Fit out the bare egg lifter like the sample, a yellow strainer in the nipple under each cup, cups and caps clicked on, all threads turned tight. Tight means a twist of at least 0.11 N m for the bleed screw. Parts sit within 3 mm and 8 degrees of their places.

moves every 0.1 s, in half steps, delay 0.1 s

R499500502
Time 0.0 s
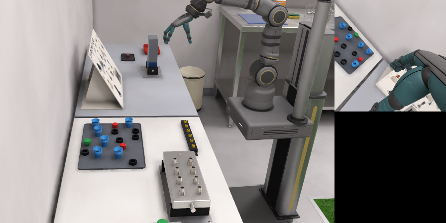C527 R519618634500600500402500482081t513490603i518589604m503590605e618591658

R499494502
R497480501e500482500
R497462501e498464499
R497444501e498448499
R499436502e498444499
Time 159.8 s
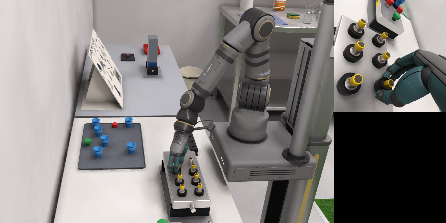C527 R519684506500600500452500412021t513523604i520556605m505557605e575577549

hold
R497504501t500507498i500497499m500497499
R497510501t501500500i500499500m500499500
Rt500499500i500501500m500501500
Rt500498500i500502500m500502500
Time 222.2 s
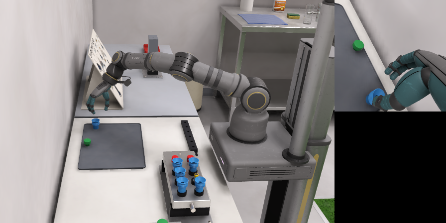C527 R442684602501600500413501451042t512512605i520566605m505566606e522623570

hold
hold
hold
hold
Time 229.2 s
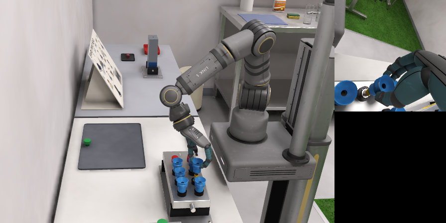C527 R533669495500600500582500443026t512520605i520558605m505559605e572583533

R499504502
R499510502
R499514502
R499516502
R499516502
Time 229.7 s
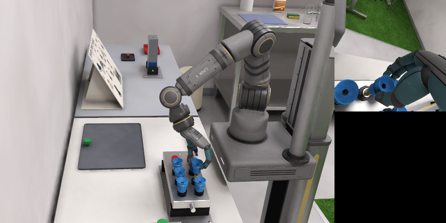C527 R533670495500600500582500443026t512520605i520558605m505559605e572583533

R499516502
R497512501
hold
hold
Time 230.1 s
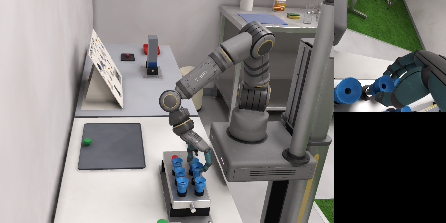C527 R533673495500600500582500443026t512520605i520558605m505559605e571584531

R499500502
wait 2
R499506502
R499514502t501511497i500496499m500494498e499508485
R499520502t500504500i500499500m500498500
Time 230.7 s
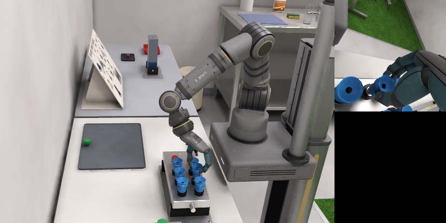C527 R533673495500600500582500443026t512520605i520558605m505559605e571584531

R499520502t500499500i500501500m500501500
Rt500499500i500501500m500501500
R497504501t500499500i500502500m500502500
Rt500498500i500503500m500502500
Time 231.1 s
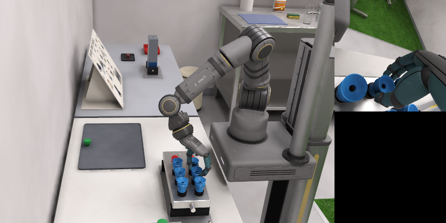C527 R533677495500600500582500443029t512518605i520559605m505560606e571585529

R497494501t500494500i500505500m500506500
R499482502t500495500m500504500
R499468502t501497499
R499462502
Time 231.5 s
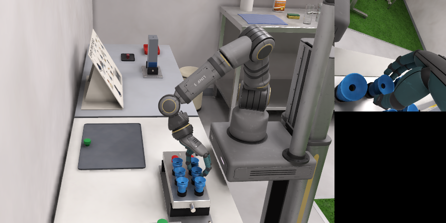C527 R533676495500600500582500443038t512514605i520564605m505565606e571585529

R499464502m500500499
R499476502
hold
Rt500500501
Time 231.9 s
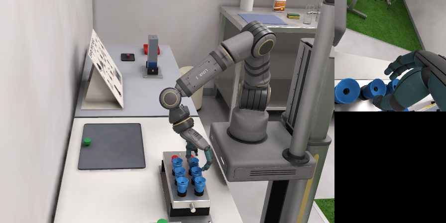C527 R533670495500600500582500443039t513513604i520565605m505565605e572583532

hold
hold
Rt504502500i500504500m500501501
Rt525515498i501517499m500509502
Rt541533488i502535493m500528502
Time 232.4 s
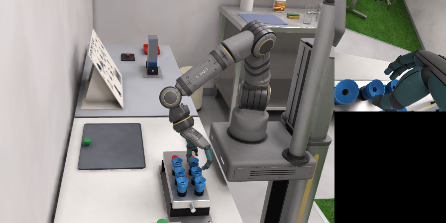C527 R533670495500600500582500443040t515514605i520567605m505566605e572583532

Rt541550473i502545482m499551489
Rt518557463i501536480m498552480
Rt492549465i500521484m498535480
Rt486529479i500509491
